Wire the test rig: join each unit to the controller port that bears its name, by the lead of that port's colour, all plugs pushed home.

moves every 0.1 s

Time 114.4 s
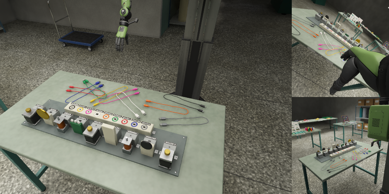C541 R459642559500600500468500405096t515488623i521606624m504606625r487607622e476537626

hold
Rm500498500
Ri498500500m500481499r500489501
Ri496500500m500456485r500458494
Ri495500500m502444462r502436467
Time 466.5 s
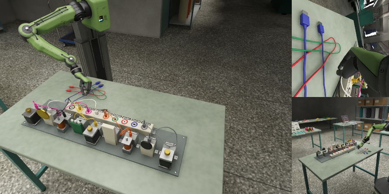C541 R398686478486581443599505484000t515537624i516556625m506544574r490540566e322601520

Rr500500501 B535500500
R503502498 B547500500
B555500500
B559500500
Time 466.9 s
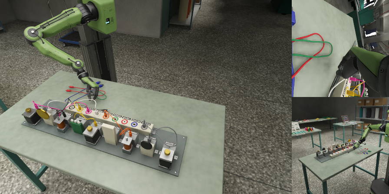C541 R414686463486581444599506484000t515536624i516558626m506544574r490540566e336601507

B560500500
B556500500
B548500500
B537500500
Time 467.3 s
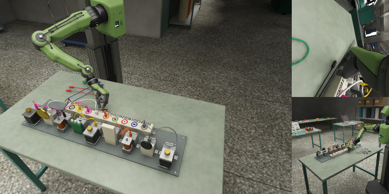C541 R432687448486581444599506484000t515536624i516558626m506544574r490540566e354601491

B524500500
hold
hold
hold
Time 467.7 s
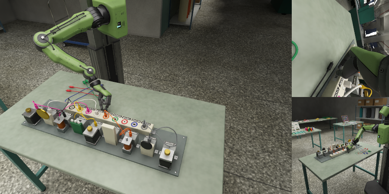C541 R434686446486581444599506484000t515536624i516558626m506544574r490540566e359601487

hold
hold
hold
hold
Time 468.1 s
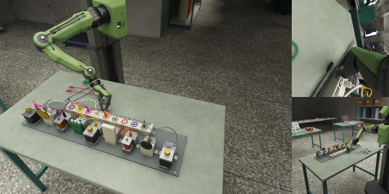C541 R434686445486581444599506484000t515536624i516558626m506544574r490540566e359601487

hold
R499509500500498497500
R498517499500497494500
R498517499499498494500
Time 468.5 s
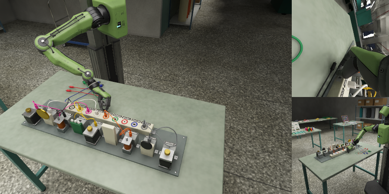C541 R434691445492582443599500486000t515536624i516558626m506544574r490540566e356608492

R499512501498499496500
R502506508499499499500
R504502515500500501500
R506500519
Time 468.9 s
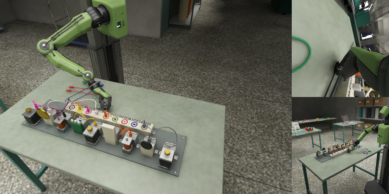C541 R435693449493581442599499487000t515536624i516558626m506544574r490540566e353616498

R509500519499500499500
R511500519499500498500
R512500519499500498500
R512500519498500499500
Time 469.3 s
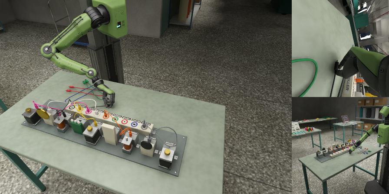C541 R439693458495580441599496487000t515536624i516558626m506544574r490540566e352625506

R511498517
R507487510500500500500
R503478503502499501500
R501484500
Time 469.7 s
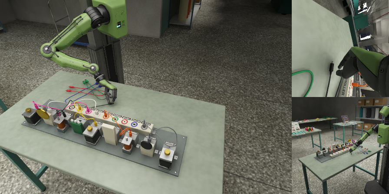C541 R442687461495581441599497488000t515536624i516558626m506544574r490540566e352625505

hold
hold
R499500501500500500500
hold
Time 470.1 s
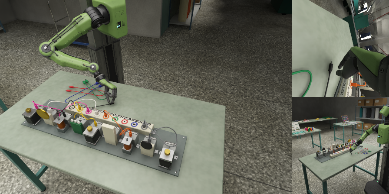C541 R442687461495581441599497488000t515536624i516558626m506544574r490540566e352622503

Rt500495501i499507501
Rt499480503i498523503
Rt500464501i499538500
Rt500458498i499540497
